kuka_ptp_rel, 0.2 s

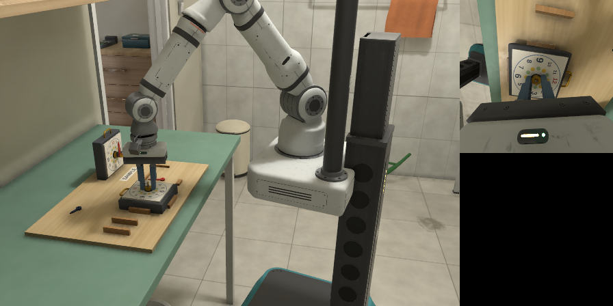R joints -52 32 110 0 38 116, 371 397 63, 0 0 -100, 90 44 0, 19. Torso joints 485. Camera -309 1289 626, 40 -83 -39, -90 -43 -1

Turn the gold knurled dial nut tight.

PTP_REL {A1 0.00, A2 0.01, A3 -0.02, A4 0.00, A5 0.01, A6 3.90}
GRIP(0.0)
